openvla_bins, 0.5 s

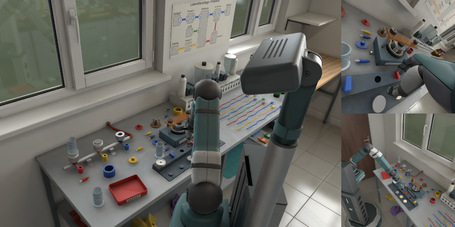R 97 148 1525, -6 85 52, 4 -52 85, 52, tips 15 13 125, 21 80 125, 4 81 126. Base. Camera 1025, 5 -85 -53

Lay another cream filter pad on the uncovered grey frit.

206 125 169 127 154 144 139 128 128 128 128 128 128 128 128 128 128 128 128
